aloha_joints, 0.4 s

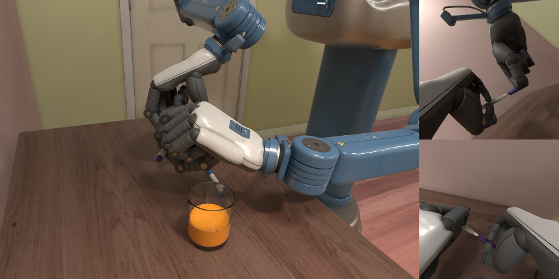R joints 68 -3 -88 79 30 -97 117, 740 210 100, 9 14 -99, 83 -56 0, 0, tips 25 52 154, 26 78 157, 9 64 89, -14 61 80, -31 59 73. L joints 8 29 -5 88 -58 34 92, 803 288 110, 66 -54 -53, -44 30 -85, 0, tips 24 -52 155, 26 -77 157, 9 -64 89, -14 -60 80, -31 -60 73. Torso joints 379. Camera 983 772 394, -46 -77 -44, -87 49 6
[0.142, 0.510, -0.085, 1.543, -1.004, 0.594, 1.610, 0.00, 0.024, -0.052, 0.155, 0.026, -0.077, 0.157, 0.009, -0.064, 0.089, -0.014, -0.060, 0.080, -0.031, -0.060, 0.073, 1.183, -0.045, -1.529, 1.385, 0.527, -1.694, 2.040, 0.00, 0.025, 0.052, 0.154, 0.026, 0.078, 0.157, 0.009, 0.064, 0.089, -0.014, 0.061, 0.080, -0.031, 0.059, 0.073, 0.379]

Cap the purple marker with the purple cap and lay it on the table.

[0.142, 0.510, -0.085, 1.543, -1.004, 0.594, 1.610, 0.00, 0.025, -0.058, 0.152, 0.027, -0.071, 0.154, 0.009, -0.064, 0.089, -0.014, -0.061, 0.079, -0.030, -0.060, 0.073, 1.184, -0.049, -1.528, 1.376, 0.527, -1.690, 2.035, 0.00, 0.026, 0.057, 0.153, 0.027, 0.071, 0.153, 0.009, 0.064, 0.088, -0.014, 0.061, 0.080, -0.031, 0.059, 0.073, 0.379]
